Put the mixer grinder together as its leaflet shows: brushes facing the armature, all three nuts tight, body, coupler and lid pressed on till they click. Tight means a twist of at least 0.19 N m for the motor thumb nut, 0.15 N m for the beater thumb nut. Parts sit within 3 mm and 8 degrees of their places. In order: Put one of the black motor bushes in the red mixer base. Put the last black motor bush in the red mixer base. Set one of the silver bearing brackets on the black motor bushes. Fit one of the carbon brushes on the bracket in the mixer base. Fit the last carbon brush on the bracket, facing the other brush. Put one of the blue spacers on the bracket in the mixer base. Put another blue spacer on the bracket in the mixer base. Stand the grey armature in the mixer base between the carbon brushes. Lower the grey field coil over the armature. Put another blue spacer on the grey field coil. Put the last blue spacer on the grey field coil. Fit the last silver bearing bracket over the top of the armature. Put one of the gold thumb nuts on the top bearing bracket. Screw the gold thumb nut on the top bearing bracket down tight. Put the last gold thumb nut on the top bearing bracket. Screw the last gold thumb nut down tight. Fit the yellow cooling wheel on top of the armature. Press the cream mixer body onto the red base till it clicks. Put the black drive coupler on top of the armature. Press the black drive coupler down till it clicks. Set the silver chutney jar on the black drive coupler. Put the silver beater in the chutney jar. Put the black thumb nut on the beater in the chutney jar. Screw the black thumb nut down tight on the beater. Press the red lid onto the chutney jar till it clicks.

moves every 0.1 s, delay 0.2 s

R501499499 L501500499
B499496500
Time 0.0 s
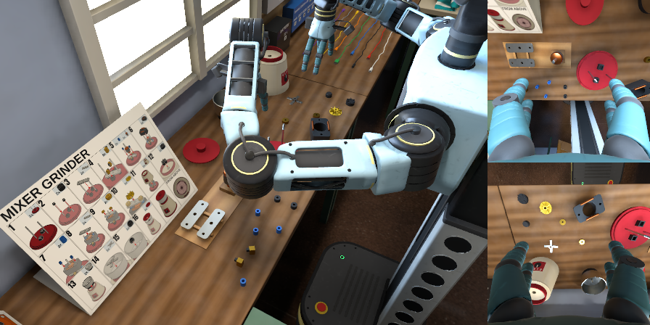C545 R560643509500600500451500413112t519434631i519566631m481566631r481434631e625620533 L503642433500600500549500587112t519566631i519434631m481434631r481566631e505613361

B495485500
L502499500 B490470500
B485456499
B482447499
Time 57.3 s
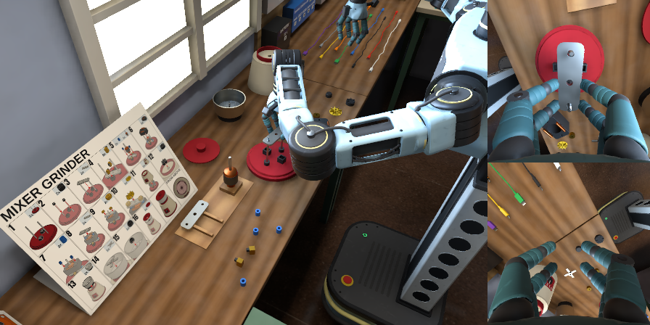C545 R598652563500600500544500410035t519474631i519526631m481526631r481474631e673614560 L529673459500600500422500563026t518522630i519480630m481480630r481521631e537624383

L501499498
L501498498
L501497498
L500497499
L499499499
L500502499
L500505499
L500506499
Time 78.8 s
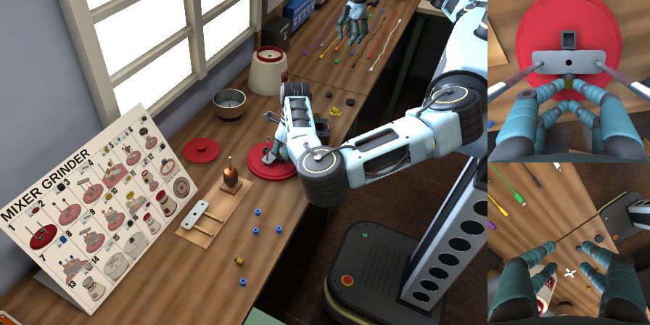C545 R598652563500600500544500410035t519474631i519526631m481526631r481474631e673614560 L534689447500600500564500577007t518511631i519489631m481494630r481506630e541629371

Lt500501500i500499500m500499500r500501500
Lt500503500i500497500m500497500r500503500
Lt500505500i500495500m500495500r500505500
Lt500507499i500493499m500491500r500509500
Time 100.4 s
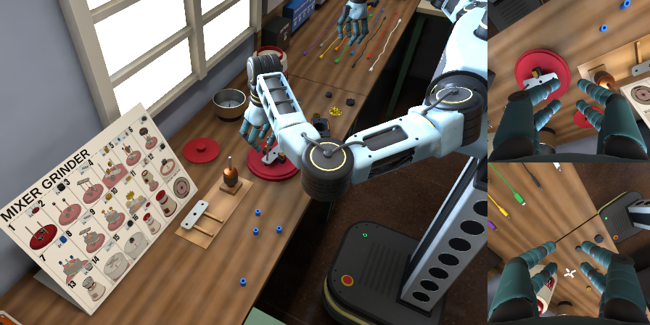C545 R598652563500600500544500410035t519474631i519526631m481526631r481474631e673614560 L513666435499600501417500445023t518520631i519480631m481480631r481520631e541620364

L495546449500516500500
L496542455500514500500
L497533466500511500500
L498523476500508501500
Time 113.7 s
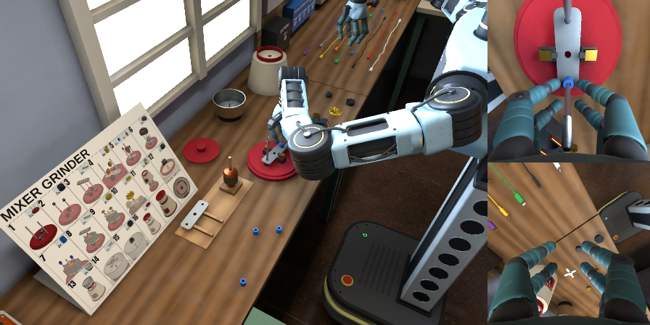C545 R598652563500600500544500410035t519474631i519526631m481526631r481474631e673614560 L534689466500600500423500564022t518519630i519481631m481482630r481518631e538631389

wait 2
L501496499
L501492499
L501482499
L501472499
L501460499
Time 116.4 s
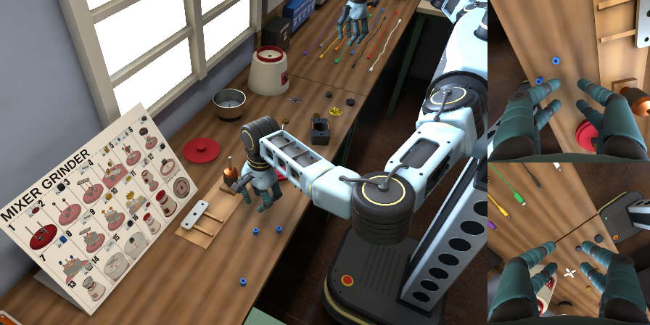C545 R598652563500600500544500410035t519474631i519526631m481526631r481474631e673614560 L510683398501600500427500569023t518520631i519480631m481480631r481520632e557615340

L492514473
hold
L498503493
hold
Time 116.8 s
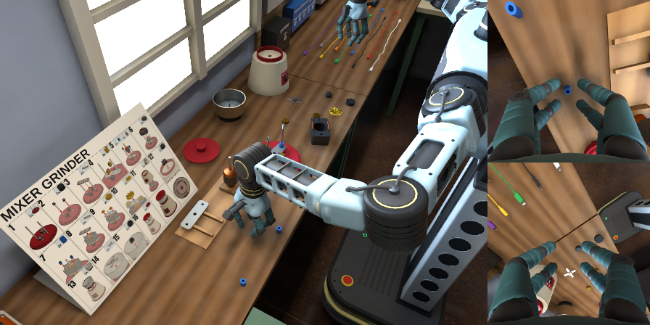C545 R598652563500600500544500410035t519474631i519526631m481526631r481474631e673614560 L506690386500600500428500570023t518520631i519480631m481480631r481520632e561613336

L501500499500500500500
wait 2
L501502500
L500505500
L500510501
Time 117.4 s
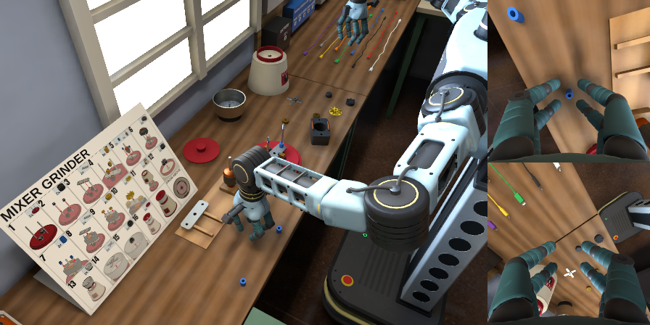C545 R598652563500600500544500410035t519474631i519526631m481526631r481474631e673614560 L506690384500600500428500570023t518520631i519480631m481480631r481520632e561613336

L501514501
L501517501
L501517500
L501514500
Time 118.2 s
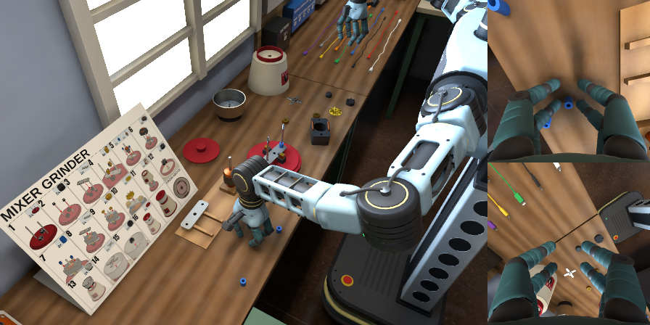C545 R598652563500600500544500410035t519474631i519526631m481526631r481474631e673614560 L506698385500600500428500570023t518520631i519480631m481480631r481520632e560616338

Lt500494500i500505500m500506500r500494500
hold
Lt500494500m500506500r500494500
Lt500494500i500505500m500506500r500494500
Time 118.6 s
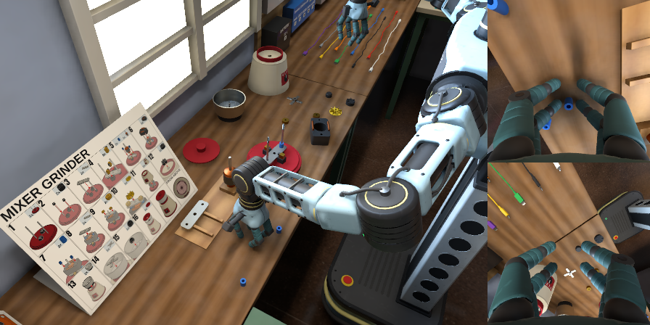C545 R598652563500600500544500410035t519474631i519526631m481526631r481474631e673614560 L506698385500600500428500570019t518517631i519482631m481482631r481518632e560616338

Lt500494500i500505500m500506500r500494500
Lt500494499i500505500m500501499r500499499
Lt500494500i500505500
Lt500495500i500505500
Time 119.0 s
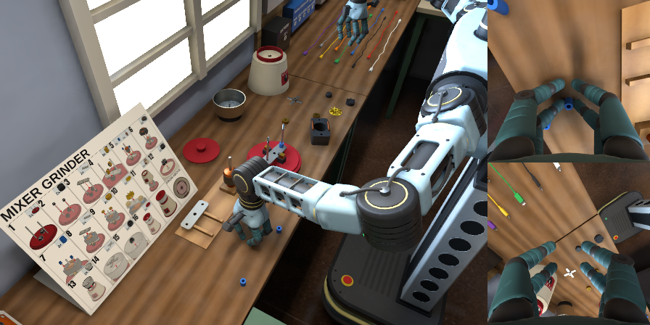C545 R598652563500600500544500410035t519474631i519526631m481526631r481474631e673614560 L506698385500600500428500570006t518510631i519487631m481487632r481513632e560616338

Li500505500
Li500505500m500501500
Lt500497499i500503499m500504499r500496499
Lt500496498i500505497m500506498r500494498
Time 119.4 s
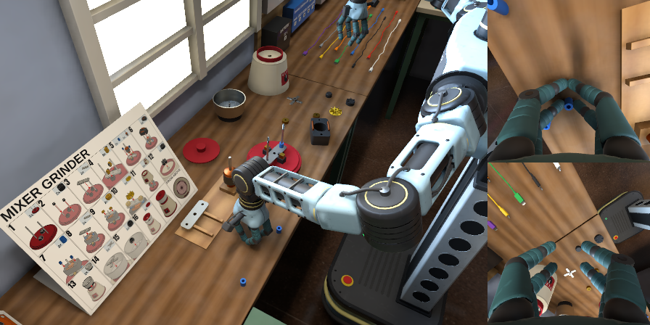C545 R598652563500600500544500410035t519474631i519526631m481526631r481474631e673614560 L506698385500600500428500570000t518505632i519491632m481486631r481514631e560616338

Lt500495498i500505497m500507498r500493498
Lm500506498
hold
hold
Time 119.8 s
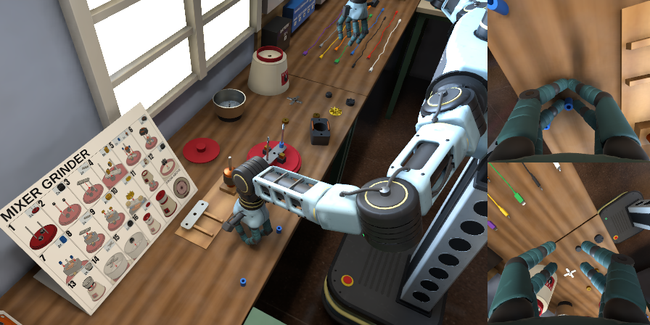C545 R598652563500600500544500410035t519474631i519526631m481526631r481474631e673614560 L506698385500600500428500570000t518504631i519492631m481487631r481513631e560616338

hold
L501500500t500497498i500505498
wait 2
L501497500
L501494501t500497499i500504498
L502486503
L503479507t500498499
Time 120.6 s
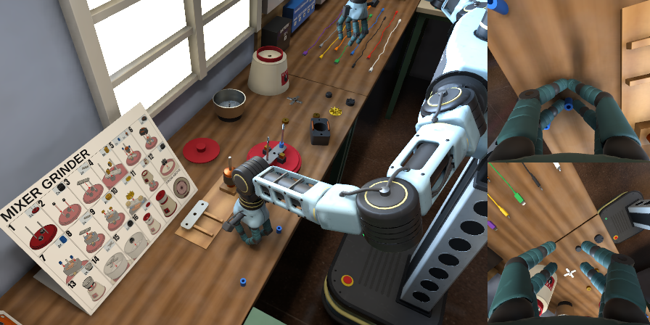C545 R598652563500600500544500410035t519474631i519526631m481526631r481474631e673614560 L506698385500600500428500570000t518504631i519492631m481487631r481513631e560616338

L504470517
L506463528500499500500
L508460541
L510459551500498500500e481504518
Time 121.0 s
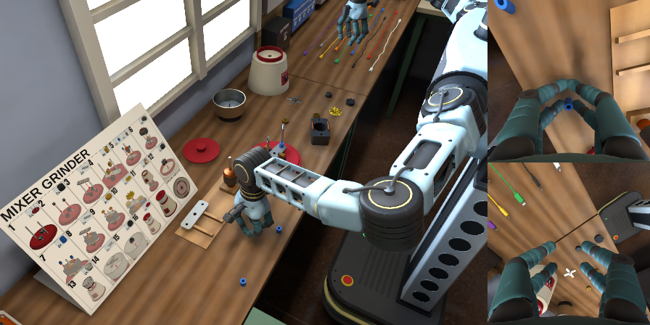C545 R598652563500600500544500410035t519474631i519526631m481526631r481474631e673614560 L507691388500600500428500570000t518505631i519492631m481487631r481513631e560615337

L511460558500498500500e476505524
L511461562500497500500e472507531
L512463564e469507538
L512464565500497499500e469507542
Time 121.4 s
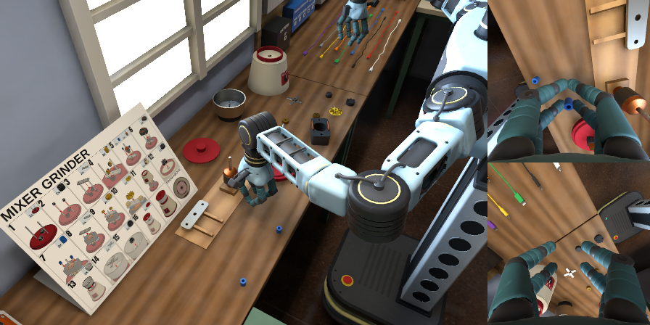C545 R598652563500600500544500410035t519474631i519526631m481526631r481474631e673614560 L509679404499600500427500568000t518505631i519492631m481487631r481513631e555615341

L513466566e469504547
L513469565500497500500e471503551
L512474561i500503498
L511480553501498500500
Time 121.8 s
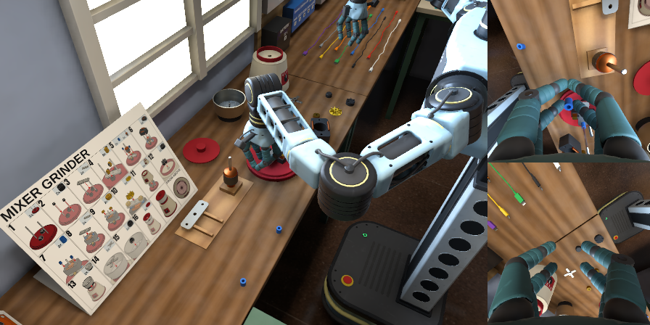C545 R598652563500600500544500410035t519474631i519526631m481526631r481474631e673614560 L513668425500600499425500566000t518505631i519492631m481487631r481513631e546617353

L508487540
L506493527501499500500t500498499
L504497515
hold
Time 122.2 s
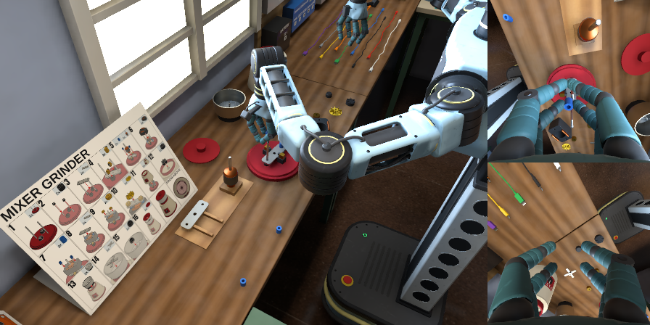C545 R598652563500600500544500410035t519474631i519526631m481526631r481474631e673614560 L516661441500600500423500564000t518504631i519491630m481487631r481513631e539618368

hold
hold
hold
L500500499
L500501499
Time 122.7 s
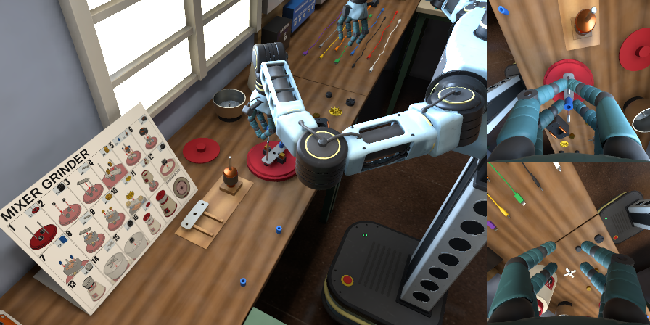C545 R598652563500600500544500410035t519474631i519526631m481526631r481474631e673614560 L516661444500600500423500564000t518504631i519491630m481487631r481513631e538618372

L500503499
L500505499
L500506499
L500506499
L500506498
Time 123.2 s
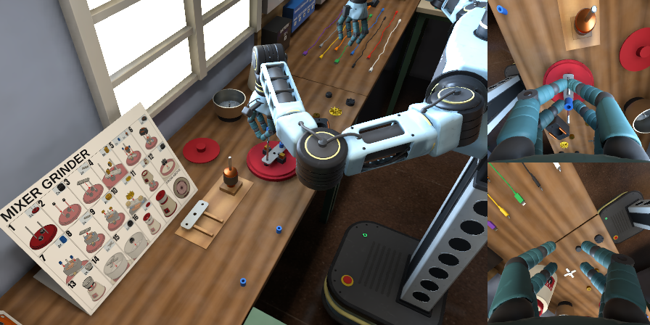C545 R598652563500600500544500410035t519474631i519526631m481526631r481474631e673614560 L516662444500600500423500564000t518504631i519491630m481487631r481513631e538618371

L500506498
L501506499
L501506499
L501507499
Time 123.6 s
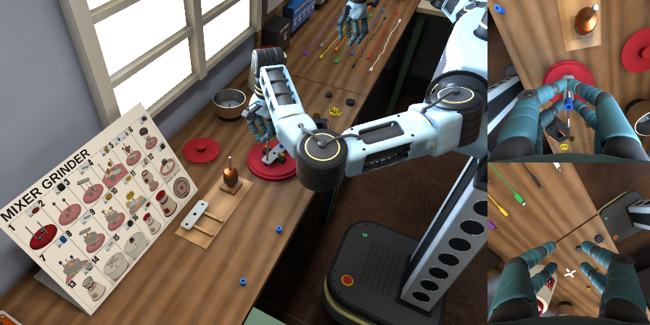C545 R598652563500600500544500410035t519474631i519526631m481526631r481474631e673614560 L516664444500600500423500564000t518504631i519491630m481487631r481513631e538619371

L501507499
L501506499
L501505499
hold
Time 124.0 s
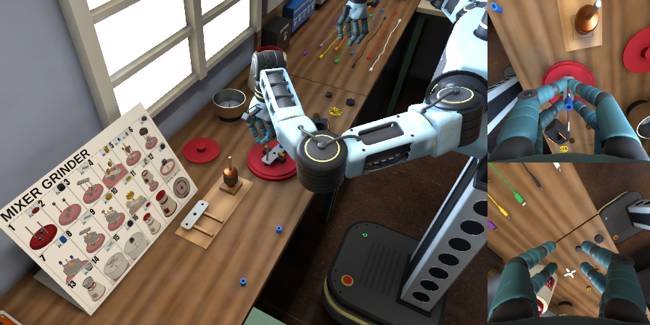C545 R598652563500600500544500410035t519474631i519526631m481526631r481474631e673614560 L516667444500600500423500564000t518504631i519491630m481487631r481513631e538620371

hold
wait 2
L500501499
hold
L501503499
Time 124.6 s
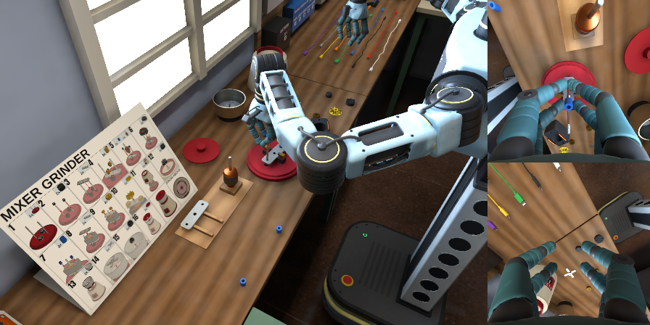C545 R598652563500600500544500410035t519474631i519526631m481526631r481474631e673614560 L516668444500600500423500564000t518504631i519491630m481487631r481513631e538620371

L501505500
L501506500
L501507499
L501507499
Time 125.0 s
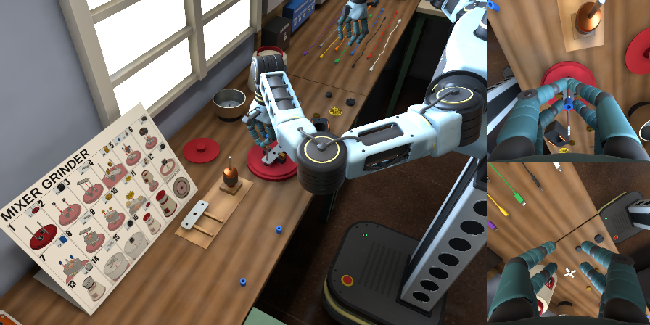C545 R598652563500600500544500410035t519474631i519526631m481526631r481474631e673614560 L516669444500600500423500564000t518504631i519491630m481487631r481513631e538621371

L501507499
L501506499
L501505499
hold
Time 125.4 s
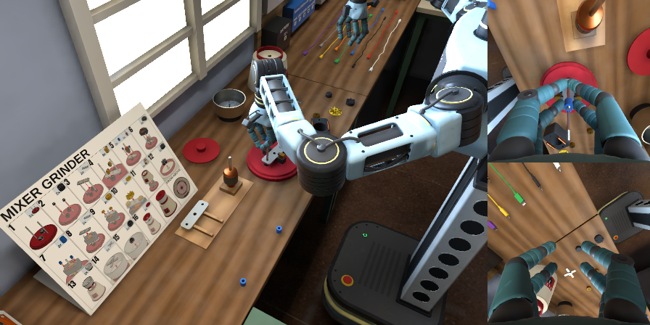C545 R598652563500600500544500410035t519474631i519526631m481526631r481474631e673614560 L516671444500600500423500564000t518504631i519491630m481487631r481513631e539621371

hold
hold
L500500499
hold
Lt500499499
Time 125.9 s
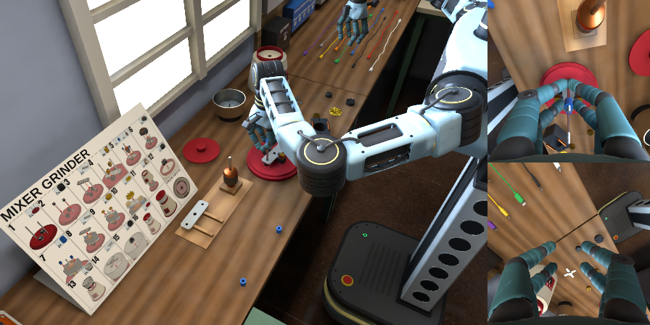C545 R598652563500600500544500410035t519474631i519526631m481526631r481474631e673614560 L516672444500600500423500564000t518504631i519491630m481487631r481513631e539622371

hold
hold
L501503500t500498499
L501507500
L501514499
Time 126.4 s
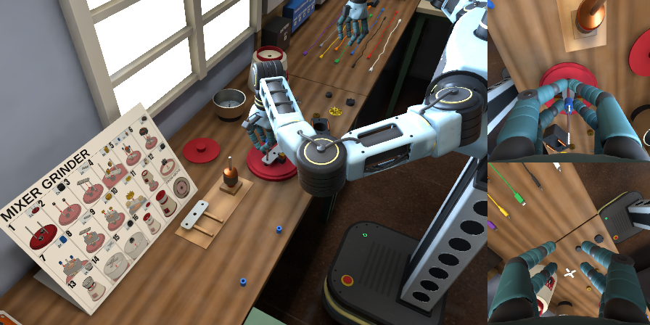C545 R598652563500600500544500410035t519474631i519526631m481526631r481474631e673614560 L516672444500600500423500564000t518505630i519492630m481487631r481513631e539622371

L501520499
L501527499
L501531499
L501529499
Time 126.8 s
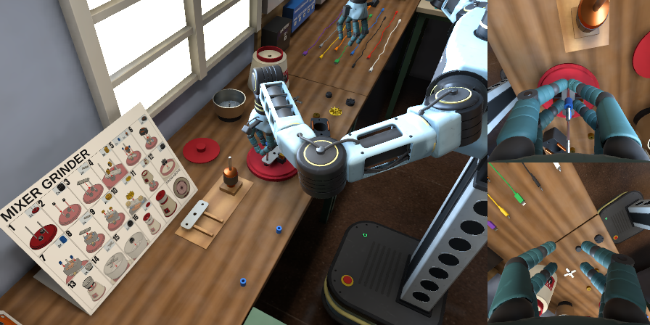C545 R598652563500600500544500410035t519474631i519526631m481526631r481474631e673614560 L516677444500600500423500564000t518505630i519492630m481487631r481513631e539623371

L501525499
L501517499
L501511499
hold
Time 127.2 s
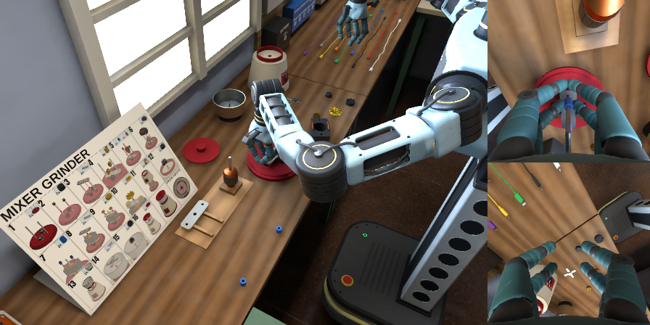C545 R598652563500600500544500410035t519474631i519526631m481526631r481474631e673614560 L516686444500600500423500564000t518505630i519492630m481487631r481513631e540626371

Li500503499r500495498
Lt500502500i500499500m500503499r500497499
Lt500510501i500492501m500498500r500502500
Lt500515501i500488501m500494500r500506500
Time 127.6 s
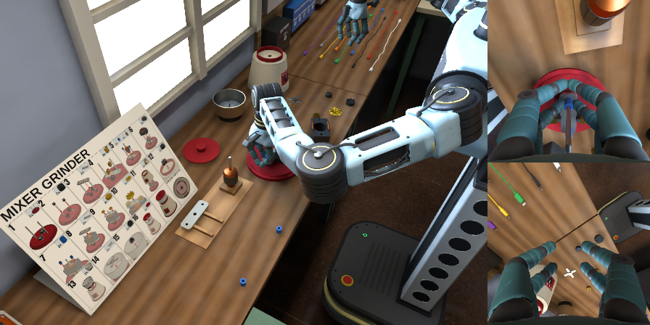C545 R598652563500600500544500410035t519474631i519526631m481526631r481474631e673614560 L516688444500600500423500564000t518505630i519492630m481487631r481513631e540627371

Lm500494500r500506500
hold
hold
Li500499500
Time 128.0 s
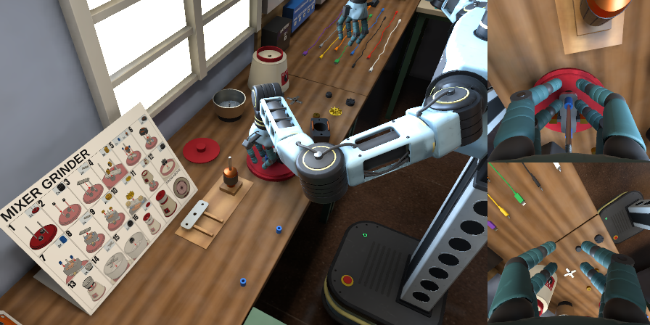C545 R598652563500600500544500410035t519474631i519526631m481526631r481474631e673614560 L516688444500600500423500564021t518519631i519481631m481482631r481518631e540627371

hold
Li500501500
Lt500499500
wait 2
L501497499
L501493499
L501484499
L500475500
L500464500
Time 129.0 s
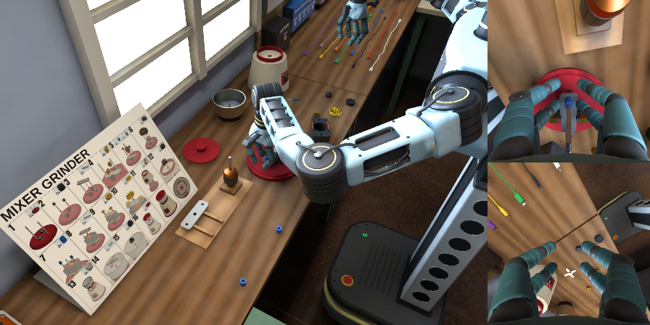C545 R598652563500600500544500410035t519474631i519526631m481526631r481474631e673614560 L516688444500600500423500564022t518519631i519481631m481481631r481519631e540627371

L500456499
L498452497
L494453494t500506500i500494500m500495500r500506500
L485460488500501500500t500511500i500489500m500489500r500511500
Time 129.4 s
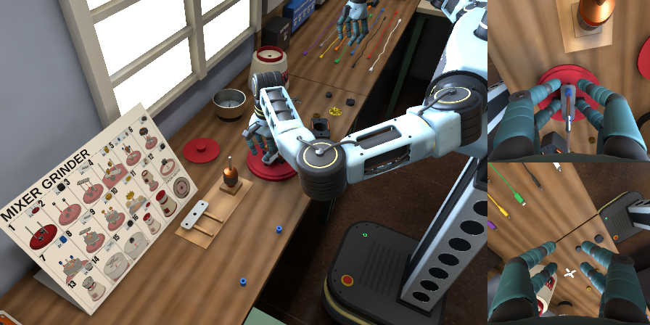C545 R598652563500600500544500410035t519474631i519526631m481526631r481474631e673614560 L516678444500600500423500564022t518519631i519481631m481481631r481519631e539624371

L475469482500503500500m500490500
L463481474500504500500
L456490469500504500500
L454497468499504500500
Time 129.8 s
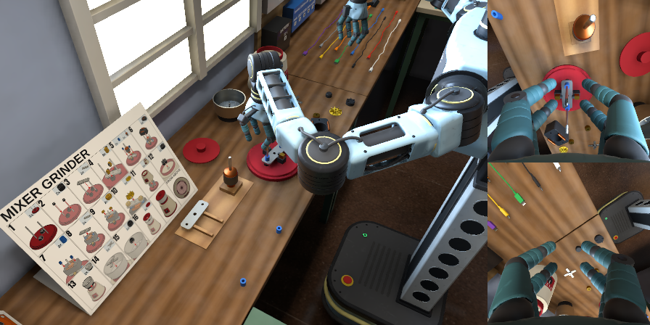C545 R598652563500600500544500410035t519474631i519526631m481526631r481474631e673614560 L512665441500600500424499565039t518528631i519473631m481473631r481527631e539619370

L458500470499504500500
L467501476
L477501482500502501500
hold
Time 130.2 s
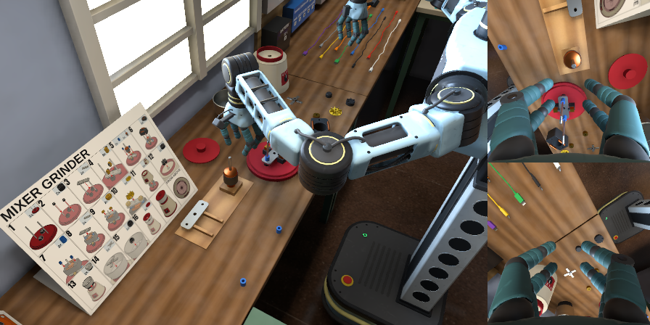C545 R598652563500600500544500410035t519474631i519526631m481526631r481474631e673614560 L498662432501600500427500568044t518530631i519470631m481470631r481530631e539618368

L494500495500501501500
hold
L500500499
hold
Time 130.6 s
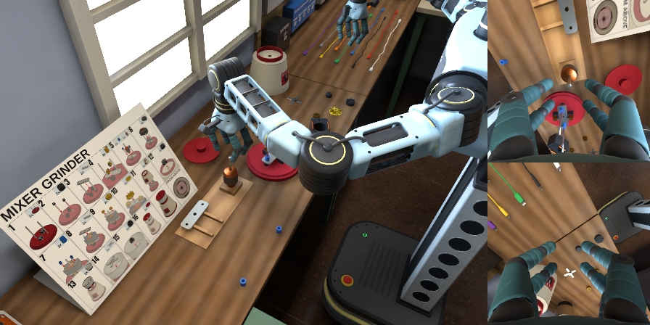C545 R598652563500600500544500410035t519474631i519526631m481526631r481474631e673614560 L492663428500600500428500570044t518530631i519470631m481470631r481530631e539617368

hold
L501501499
L501504500
L501510500
L501516500
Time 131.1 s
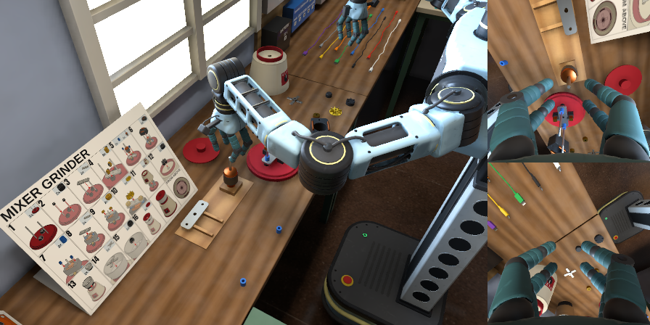C545 R598652563500600500544500410035t519474631i519526631m481526631r481474631e673614560 L492663428500600500428500570044t518530631i519470631m481470631r481530631e539617368

L501524499
L501530499
L501536499
L501538499
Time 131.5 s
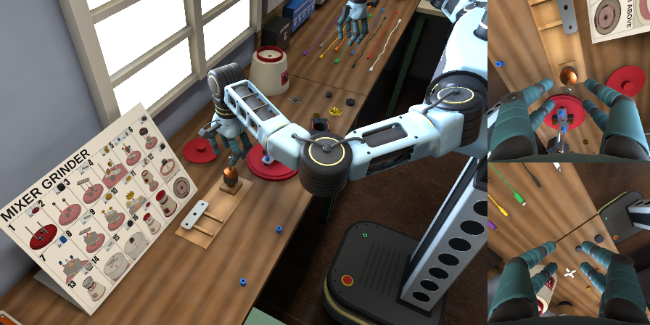C545 R598652563500600500544500410035t519474631i519526631m481526631r481474631e673614560 L492667428500600500428500570044t518530631i519470631m481470631r481530631e539619368

L501537499
L501534499
L501529499
L501523499
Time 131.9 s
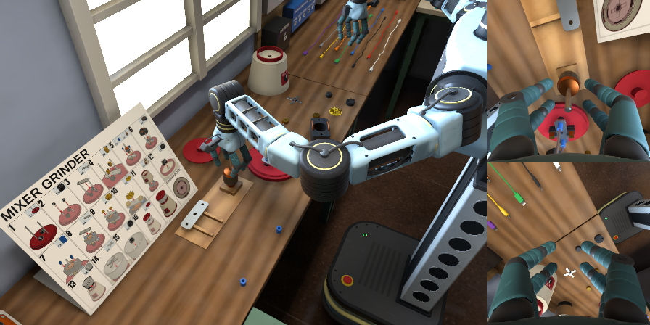C545 R598652563500600500544500410035t519474631i519526631m481526631r481474631e673614560 L492679428500600500429501570044t518530631i519470631m481470631r481530631e540622368

L501515499
hold
L501503499
hold
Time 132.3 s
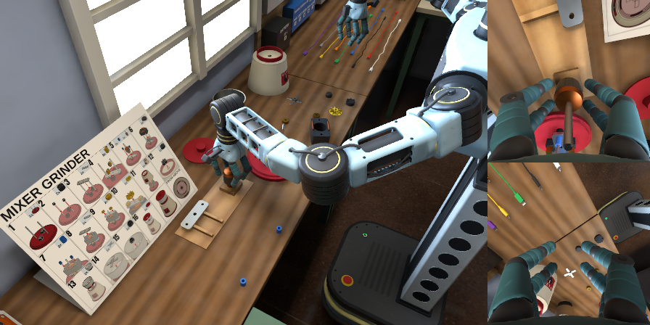C545 R598652563500600500544500410035t519474631i519526631m481526631r481474631e673614560 L492687428500600500428500570044t518530631i519470631m481470631r481530631e540625368

hold
Lt500495500i500505500m500505500r500495500
hold
L501500500t500495500i500505500m500505500r500495500
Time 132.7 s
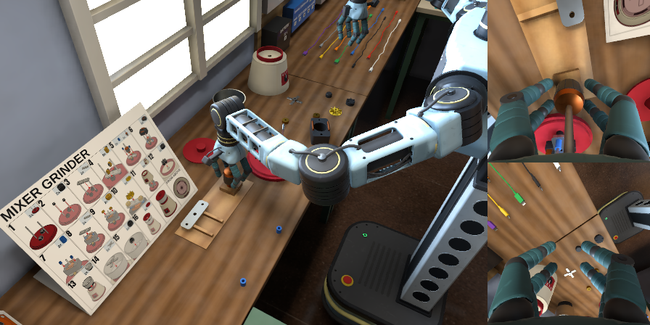C545 R598652563500600500544500410035t519474631i519526631m481526631r481474631e673614560 L492688428500600500428500570044t518530631i519470631m481470631r481530631e540626368

Lt500494500i500505500m500506500r500494500
Lt500494500i500505500m500506500r500494500
Lt500494500i500505500m500506500r500494500
Lt500494500i500505500m500506500r500494500
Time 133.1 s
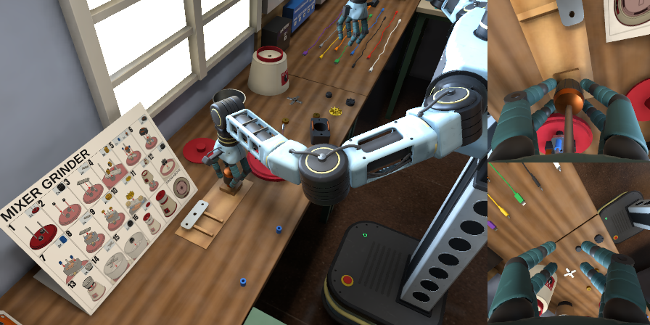C545 R598652563500600500544500410035t519474631i519526631m481526631r481474631e673614560 L492688428500600500428500570031t518523631i519476631m481476631r481524631e540626368

Lt500500499i500505500m500506500r500494500
Lt500498499i500502499m500502499r500498499
Lt500493498i500509497m500509497r500492497
Lt500488496i500515494m500515494r500485494
Li500514495
hold
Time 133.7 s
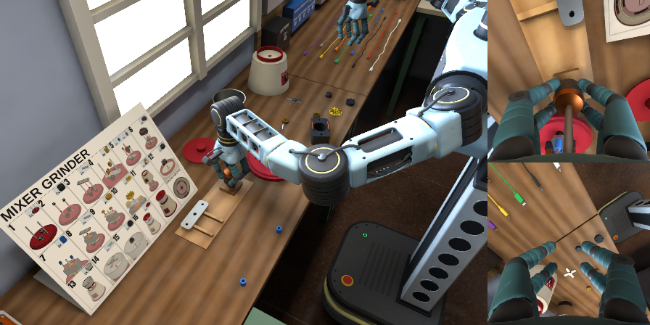C545 R598652563500600500544500410035t519474631i519526631m481526631r481474631e673614560 L492688428500600500428500570023t519519631i519480631m481481631r481519631e540626368

Lt500491497
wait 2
L501496499
L501493499
L502486501
L505477503
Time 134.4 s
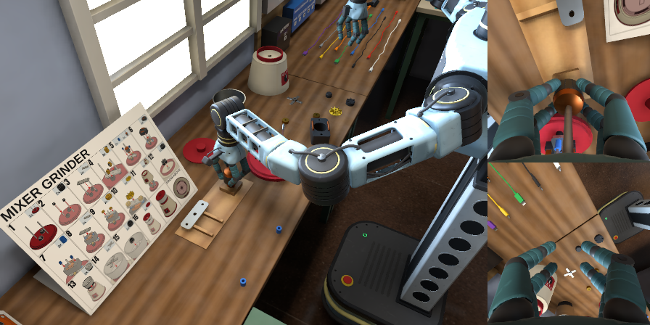C545 R598652563500600500544500410035t519474631i519526631m481526631r481474631e673614560 L492688428500600500428500570021t519518630i519481631m481482631r481518631e540626368

L512466508500499501500
L518456513t499491497i500515495m500516494r500485494e497485499
L526449520500498500500t499489497i500517494m500518493r500483494e496483502
L533446525500498500500t499488496i500519493m500520492r500481492
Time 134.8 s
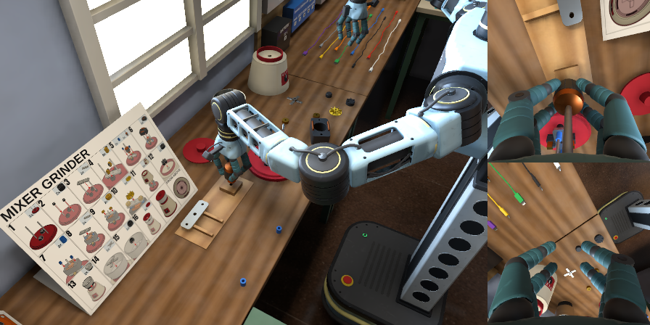C545 R598652563500600500544500410035t519474631i519526631m481526631r481474631e673614560 L493683429500600500428500570020t519518630i519481631m481482631r481518631e540624368

L538446529500497499500
L540447531
L543453533500497499500
L545461536500497499500
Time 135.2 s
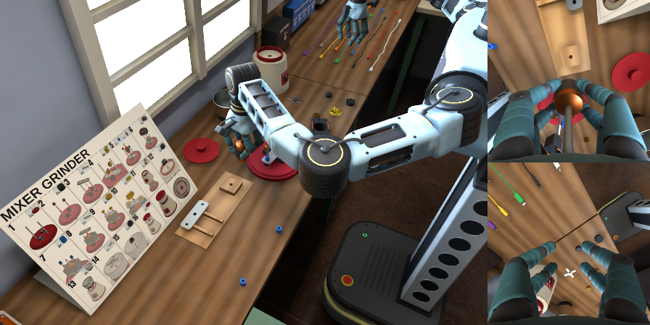C545 R598652563500600500544500410035t519474631i519526631m481526631r481474631e673614560 L502667436499600500427499568020t519517631i519481631m481482631r481518631e539619368

L545476535500497500500
L543491533500497500500
L535508527
L526522520
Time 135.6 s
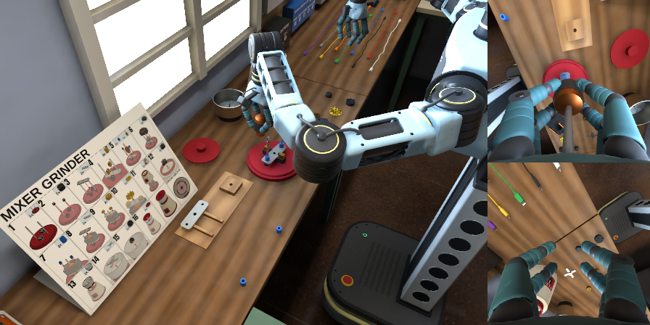C545 R598652563500600500544500410035t519474631i519526631m481526631r481474631e673614560 L515654447499600500424499565020t519517631i519481631m481482631r481518631e537616375

L515534511501499499500
L508540504
L503540501
L502536499
